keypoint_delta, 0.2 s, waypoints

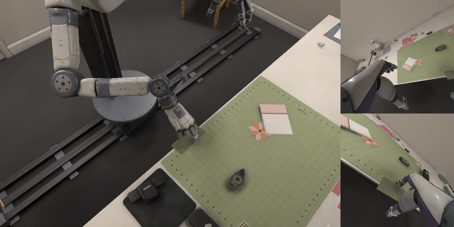R 58 826 462, 8 99 -9, 68 -12 -73, 81, tips 15 1 126, 24 97 127, 6 97 126, -10 41 65, -21 40 59. L 175 468 669, 0 100 0, -89 0 45, 96, tips 15 12 123, 21 -106 124, 4 -106 125, -13 -107 122, -28 -104 102. Base. Camera 846, 0 83 55, 100 0 0

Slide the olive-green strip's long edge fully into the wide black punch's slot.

R482513517540508456528468470t500500498i500496498m500495500r500499501l500499501 L500500500 B500500500
